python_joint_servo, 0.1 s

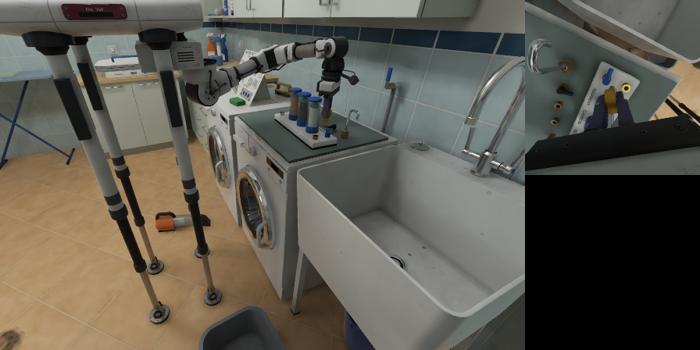R joints -22 103 78 102 -106 -99 -31, 654 -246 993, -1 1 -100, -78 -63 0, 15. Torso joints 583. Base. Camera 78 -1023 1307, 31 78 -53, 93 -38 -1
arm.servo_j([-0.385, 1.801, 1.362, 1.782, -1.847, -1.733, -0.548])
arm.gripper.move(0.015)
torso.move(0.583)
base.move(0.000, 0.000, 0.000)

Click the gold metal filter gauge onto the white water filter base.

arm.servo_j([-0.367, 1.776, 1.347, 1.819, -1.829, -1.745, -0.317])
arm.gripper.move(0.000)
